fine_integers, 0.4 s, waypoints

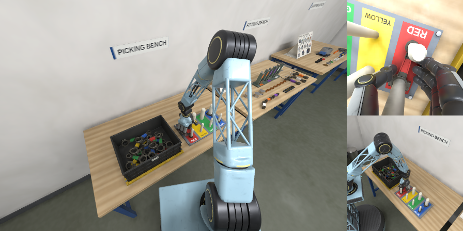R 623 -9 819, -3 -9 -100, -61 79 -6, 38, tips 0 -32 175, 30 30 178, 0 29 178, -30 34 177. Base. Camera 19 191 1670, 67 -10 -73, -15 -99 0
62329,-948,81876,9948,-29180,1237,3796,0,-3187,17538,3034,2995,17818,0,2939,17770,-3034,3402,17674,0,0,0

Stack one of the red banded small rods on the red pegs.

62256,-931,84520,9955,-29147,1272,3803,0,-3166,17543,3034,2937,17814,0,2980,17755,-3034,3334,17921,2,1,14
